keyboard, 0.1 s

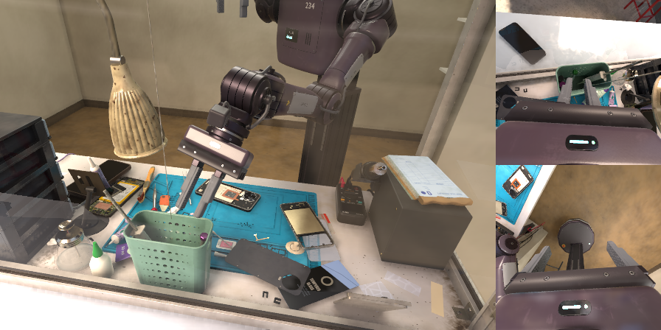R -44 83 1006, 0 100 0, -59 0 81, 110. L -78 324 398, -39 79 -47, -90 -21 39, 23. Camera 494, 2 52 85, 100 -5 0

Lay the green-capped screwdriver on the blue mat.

L> a1 f3 s1 k2 e3 l2
